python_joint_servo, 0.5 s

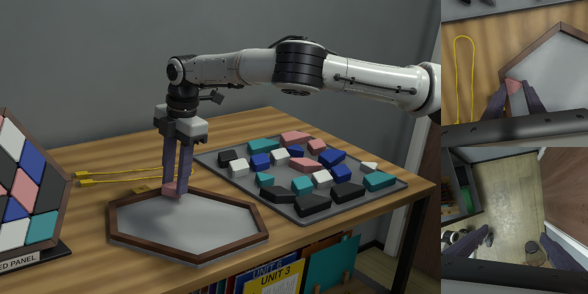R joints -40 125 36 75 118 -88 6, 483 -473 226, 0 0 -100, 0 -100 0, 128. L joints -37 101 14 71 -73 71 -89, 373 645 44, 0 0 -100, -95 -32 0, 40. Torso joints 329. Base. Camera -821 1101 692, 83 -39 -39, -37 -92 11
right.servo_j([-0.700, 2.181, 0.627, 1.307, 2.052, -1.536, 0.111])
right.gripper.move(0.128)
left.servo_j([-0.653, 1.769, 0.251, 1.235, -1.271, 1.247, -1.546])
left.gripper.move(0.040)
torso.move(0.329)
base.move(0.000, 0.000, 0.000)

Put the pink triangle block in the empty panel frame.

left.servo_j([-0.684, 1.776, 0.255, 1.230, -1.255, 1.224, -1.550])
left.gripper.move(0.055)
